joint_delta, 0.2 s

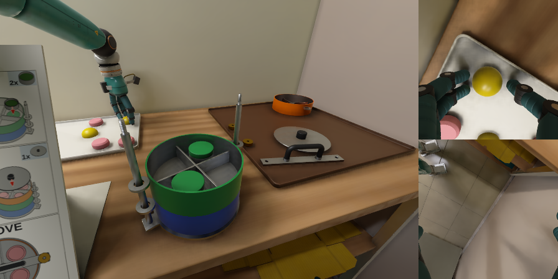R joints 89 70 -84 85 99 -80 43, 516 -328 143, -1 -1 -100, 99 -16 -1, 126, tips 0 -93 134, 12 92 135, -12 92 135. L joints 75 65 -97 34 -58 65 -124, 529 583 23, 6 -1 -100, -23 -97 0, 50, tips 0 34 145, 12 -33 147, -12 -33 147. Torso joints 480. Base. Head 30 30. Camera 187 45 260, 75 43 -50, 50 -87 0

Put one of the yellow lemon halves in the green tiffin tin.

R500500500499500500500500t500500500i500500500m500500500 L500500500501499499501495t500496500i500504500m500504500
